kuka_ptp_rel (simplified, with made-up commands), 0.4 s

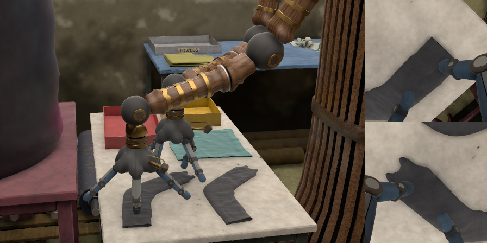R joints -18 9 -15 74 2 -83 4, 531 16 54, 0 0 -100, 89 47 0, 62, tips 0 -41 179, 144 0 159, 0 41 179, -144 0 159. L joints -29 26 49 57 -20 -76 -109, 679 226 54, 0 0 -100, 13 99 0, 62, tips 0 41 179, 145 0 158, 0 -40 179, -145 0 158. Torso joints 689. Base. Camera 815 1563 808, -18 -92 -35, -98 19 1

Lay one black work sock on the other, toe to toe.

R: PTP_REL {A1 0.02, A2 0.09, A3 0.02, A4 -0.64, A5 0.03, A6 0.55, A7 -0.06}
L: PTP_REL {A1 -0.62, A2 0.76, A3 2.12, A4 -1.01, A5 -1.34, A6 0.99, A7 -0.61}
L: GRIP(62.4)
SET_torso({t1 -1.1})
